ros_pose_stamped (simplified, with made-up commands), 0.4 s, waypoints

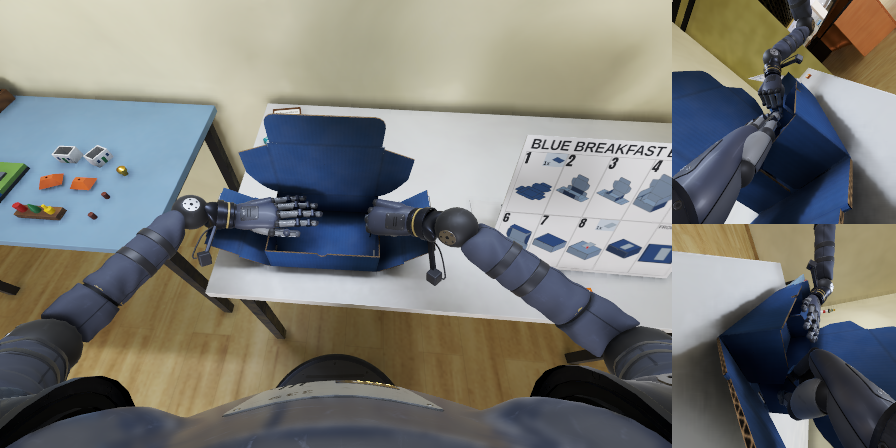R 487 -106 44, 61 7 -79, 2 99 11, 0, tips 12 45 122, 16 56 126, 6 45 63, -10 43 56, -22 42 51. L 481 114 17, 20 -46 -86, 2 88 -47, 27, tips 49 -106 74, 27 -143 97, 5 -153 102, -17 -145 97, -40 -123 85. Base. Head -1 58. Camera 114 -2 636, 53 -1 -85, -2 -100 0
right_pose: {position: {x: 0.4870, y: -0.1057, z: 0.0437}, orientation: {x: 0.029, y: 0.945, z: 0.049, w: 0.322}}
right_gripper: {position: 0.0000}
right_thumb: {thumb_x: 0.0116, thumb_y: 0.0452, thumb_z: 0.1218}
right_index: {index_x: 0.0159, index_y: 0.0559, index_z: 0.1264}
right_middle: {middle_x: 0.0062, middle_y: 0.0447, middle_z: 0.0630}
right_ring: {ring_x: -0.0101, ring_y: 0.0430, ring_z: 0.0559}
right_little: {little_x: -0.0220, little_y: 0.0419, little_z: 0.0505}
left_pose: {position: {x: 0.4809, y: 0.1136, z: 0.0173}, orientation: {x: -0.015, y: 0.965, z: -0.242, w: 0.097}}
left_gripper: {position: 0.0270}
left_thumb: {thumb_x: 0.0491, thumb_y: -0.1061, thumb_z: 0.0739}
left_index: {index_x: 0.0265, index_y: -0.1430, index_z: 0.0970}
left_middle: {middle_x: 0.0047, middle_y: -0.1531, middle_z: 0.1016}
left_ring: {ring_x: -0.0175, ring_y: -0.1446, ring_z: 0.0971}
left_little: {little_x: -0.0399, little_y: -0.1231, little_z: 0.0851}
base: {forward: 0.0000, left: 0.0000, turn_left: 0.000}
head: {pan: -0.021, tilt: 1.017}

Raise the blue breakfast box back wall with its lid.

right_pose: {position: {x: 0.4875, y: -0.1067, z: 0.0281}, orientation: {x: 0.024, y: 0.950, z: 0.042, w: 0.309}}
right_thumb: {thumb_x: 0.0208, thumb_y: 0.0796, thumb_z: 0.1006}
right_index: {index_x: 0.0256, index_y: 0.0119, index_z: 0.0984}
right_middle: {middle_x: 0.0062, middle_y: 0.0447, middle_z: 0.0629}
right_ring: {ring_x: -0.0102, ring_y: 0.0432, ring_z: 0.0558}
right_little: {little_x: -0.0216, little_y: 0.0419, little_z: 0.0504}
left_pose: {position: {x: 0.4671, y: 0.1110, z: 0.0044}, orientation: {x: -0.010, y: 0.970, z: -0.244, w: 0.021}}
left_gripper: {position: 0.0275}
left_thumb: {thumb_x: 0.0511, thumb_y: -0.1051, thumb_z: 0.0742}
left_index: {index_x: 0.0265, index_y: -0.1432, index_z: 0.0969}
left_ring: {ring_x: -0.0174, ring_y: -0.1446, ring_z: 0.0971}
base: {forward: -0.0001, left: 0.0000, turn_left: 0.000}
